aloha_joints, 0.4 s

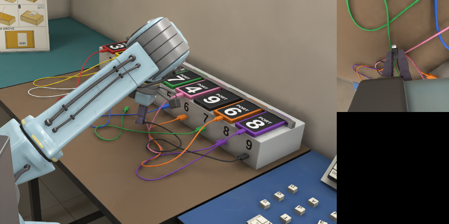R joints 60 59 55 87 -64 78 -91, 554 -254 47, -8 15 -99, 95 -30 -12, 11. Torso joints 458. Base. Camera -579 -297 679, 88 -3 -47, 0 -100 6
[1.042, 1.023, 0.966, 1.515, -1.118, 1.368, -1.588, 0.15, 0.458, 0.000, 0.000, 0.000]

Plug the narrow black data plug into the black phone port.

[1.069, 0.985, 0.964, 1.511, -1.069, 1.339, -1.402, 0.00, 0.458, 0.000, 0.000, 0.000]
